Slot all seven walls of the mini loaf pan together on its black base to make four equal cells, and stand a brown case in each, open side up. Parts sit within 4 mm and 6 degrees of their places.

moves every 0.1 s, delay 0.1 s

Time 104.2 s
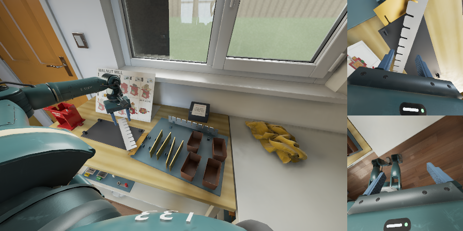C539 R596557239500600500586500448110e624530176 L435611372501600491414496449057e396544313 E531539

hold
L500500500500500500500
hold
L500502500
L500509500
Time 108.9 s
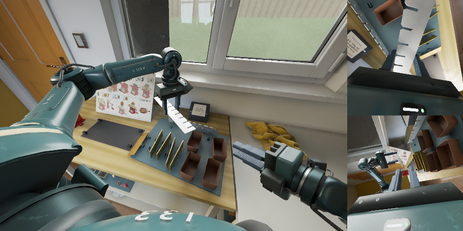C539 R542575305447529580522595479021e627556209 L501582358500600499413499451047e428540334 E531539

R481506525511504511500e463577507 L523495496501500499500
R484506523510504510500e453576500 L514497498
R486506521509505509500e449566497 L507498498
R489505518508504507500e454549498 L502499499
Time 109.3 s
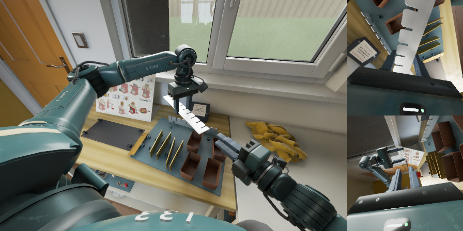C539 R534578315449508586505600494021e613587214 L511580356500600500413500451047e438539337 E531539

R494503510505503504500e472526498 L500500500
R498501503e490509499
Re498501500
hold
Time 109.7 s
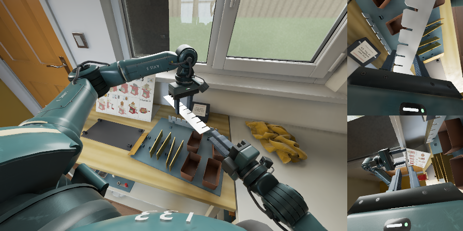C539 R532579319452500588500600500021e600600213 L511580356500600500413500451047e438539337 E531539

R499500501
R496500505
R493501510e491505511
R491501515500499499500e486507514
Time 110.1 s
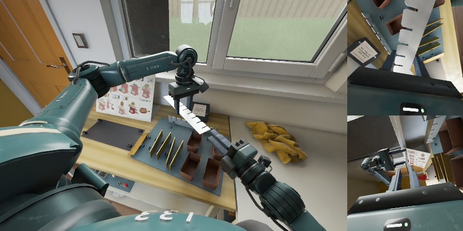C539 R530579321452500588500600500021e599600214 L511580356500600500413500451047e438539337 E531539

R489501518500499498500e483508517
R488502519e482508517
R489502518500500499500e482507516
R491501515e485505513
